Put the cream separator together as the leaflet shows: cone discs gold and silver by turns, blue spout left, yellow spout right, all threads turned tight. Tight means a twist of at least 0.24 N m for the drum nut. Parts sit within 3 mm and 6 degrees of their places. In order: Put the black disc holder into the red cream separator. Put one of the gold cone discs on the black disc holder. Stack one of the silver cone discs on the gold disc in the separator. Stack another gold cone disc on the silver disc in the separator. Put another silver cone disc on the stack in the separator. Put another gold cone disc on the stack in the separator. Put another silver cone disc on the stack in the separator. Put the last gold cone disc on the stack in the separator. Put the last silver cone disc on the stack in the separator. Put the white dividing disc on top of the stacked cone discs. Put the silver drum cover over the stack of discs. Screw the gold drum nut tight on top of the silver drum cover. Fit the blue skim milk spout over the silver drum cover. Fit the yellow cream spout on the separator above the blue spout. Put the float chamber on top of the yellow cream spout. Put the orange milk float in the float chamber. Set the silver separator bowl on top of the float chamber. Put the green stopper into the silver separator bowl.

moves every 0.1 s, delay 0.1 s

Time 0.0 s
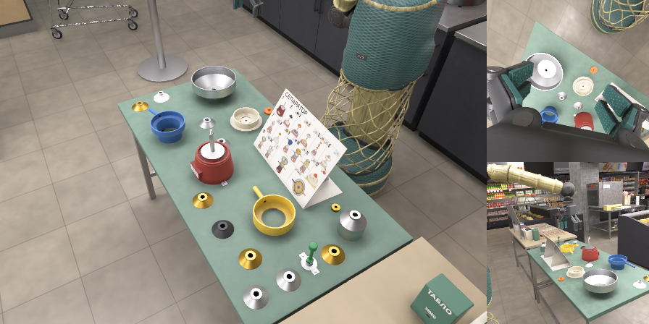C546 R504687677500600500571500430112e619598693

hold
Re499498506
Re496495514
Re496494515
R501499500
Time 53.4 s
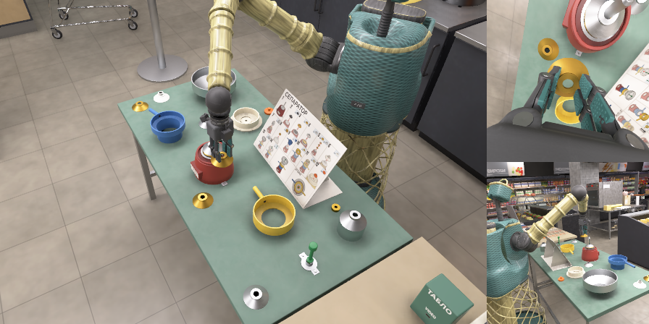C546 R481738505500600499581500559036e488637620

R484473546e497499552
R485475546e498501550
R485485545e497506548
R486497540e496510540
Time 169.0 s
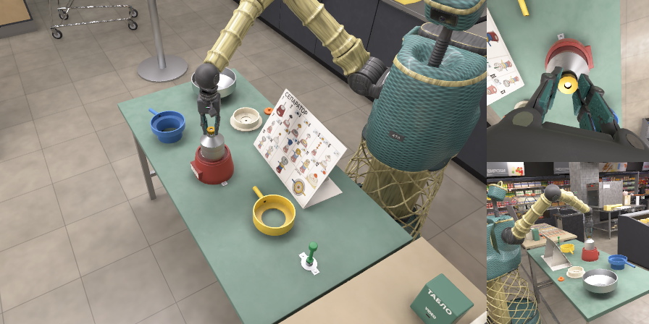C546 R470739533500600500400500503031e534633622

R501499499500500500500
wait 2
R501499500
hold
R501499500500500500513
R501500499500499500500
hold
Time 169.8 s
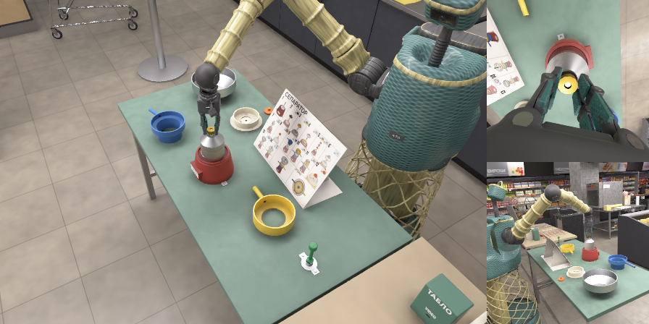C546 R470739533500600500400500503037e534633622

hold
R501499500500490500500
R501499500500470500500e491517515
R500499500500454500500
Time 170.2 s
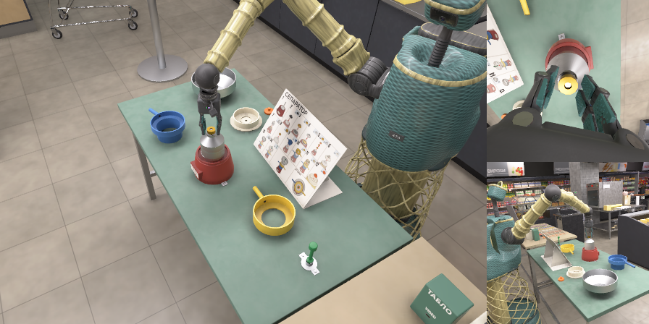C546 R471739533500600500400500491044e533636625

R500500501500448500500e487528521
R501500500500448500500
R501500499500448500500e488527517
R500499499500448500500
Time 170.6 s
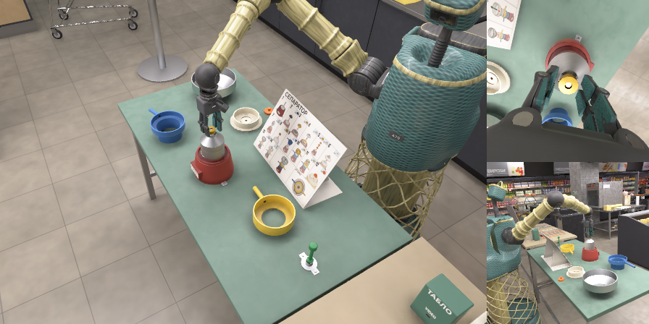C546 R470739533500600500435500424044e528647633

R500500500500448500500e490524513
R501500500500448500500e490524512
R501500500500448500500
R501499500500448500500e493520508
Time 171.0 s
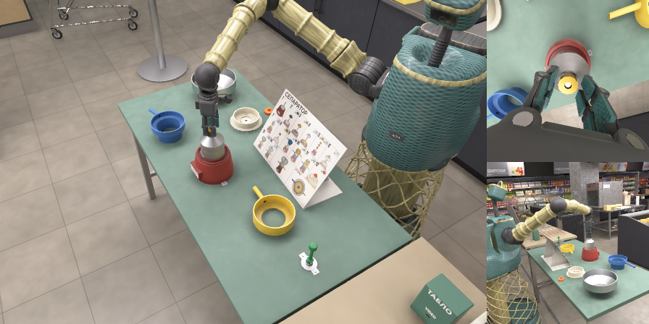C546 R470739533500600500507500400044e523657638

R501499499500448500500
R501500500500448500500e494518506
R501499500500447500500
R501500500500447501500e494516504
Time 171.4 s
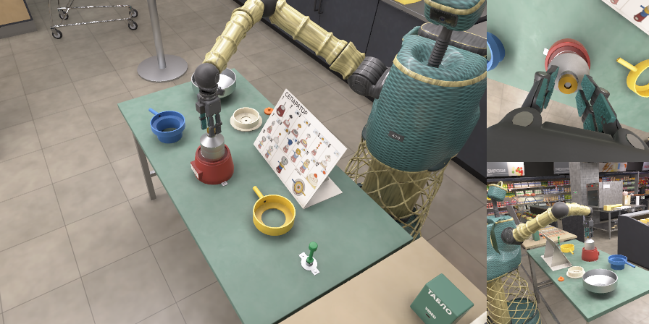C546 R470739533500600500575500434044e521665641

R501500499500448501500
R500500499500448500500e495514503
R500499500500448500500
R501500500500448500500
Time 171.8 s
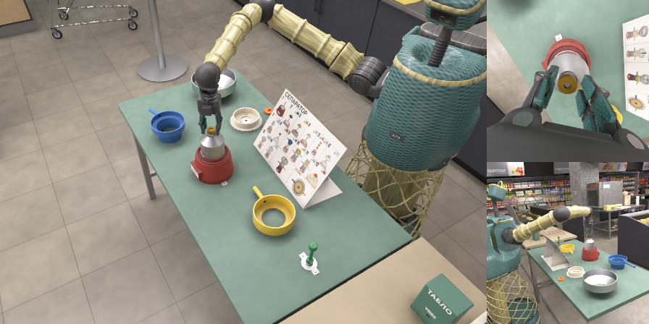C546 R470739533500600500600500507044e519671643

R501499500500448500500e497510503
R501499499500448500500
R501500500500448500500
R500499500500448500500e498510503
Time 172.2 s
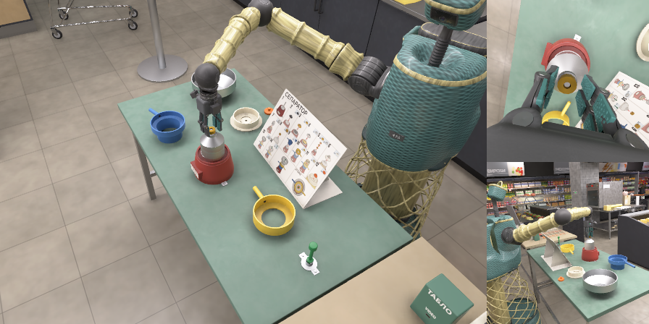C546 R470739533500600500566500575044e518674643

R501499500500448500500
R501500499500448500500
R501500499499447500500
R501499500499454500500e498509502
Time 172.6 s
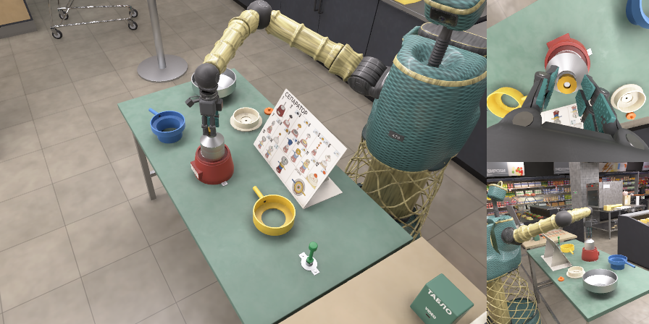C546 R470739533500600500494500600044e517677644

R501499500500469500500
R500500500500483500500
R500499499500493501500
hold
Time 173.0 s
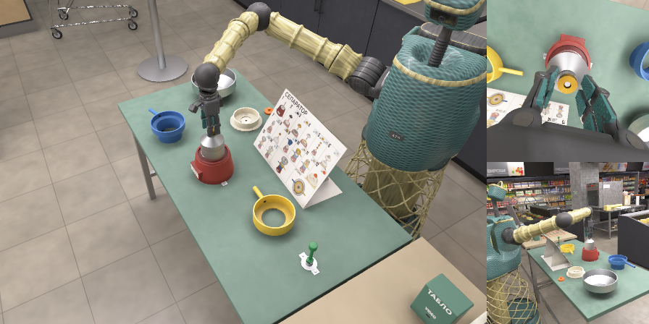C546 R470739533500600500454500589044e517679644

R501499500500500500500
R501500500500500500478
hold
hold
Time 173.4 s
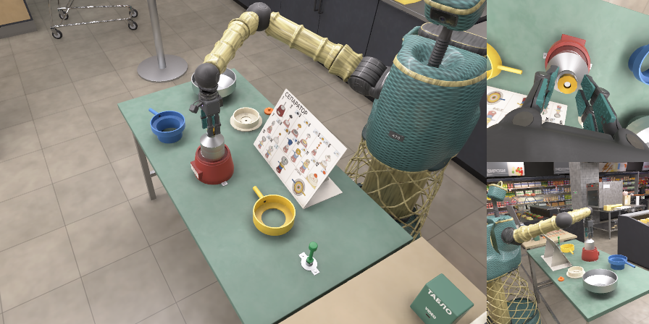C546 R470739533500600500454500589032e517679644

hold
R501499500500510500500
R501499500500530500500
R501499500500546499500e501495499
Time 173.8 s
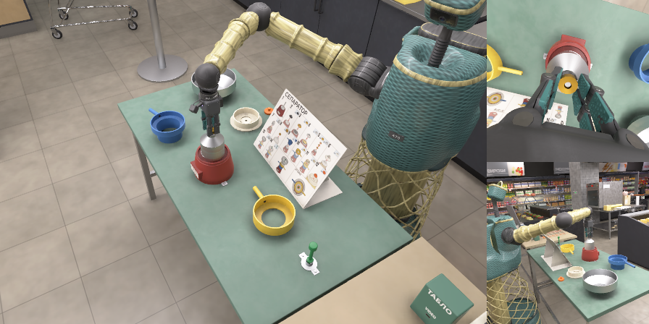C546 R470739533500600500464500593031e517678644

R501499500500552499500
R501499500500553500500e501494498
R501499500501553500500
R501499501501553500500
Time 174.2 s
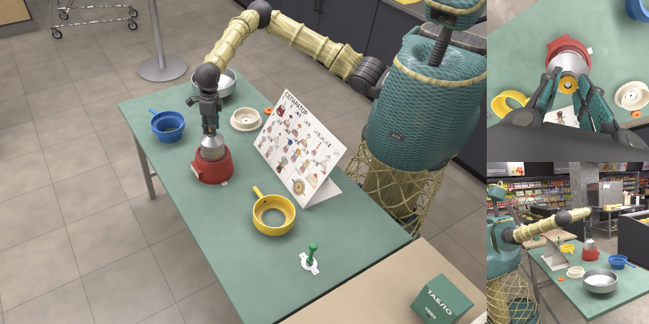C546 R470739533500600500538500592031e518675644

R501499501500552500500e502493498
R501499501500552499500
R501499501501553499500e503489497
R501499500501552500500
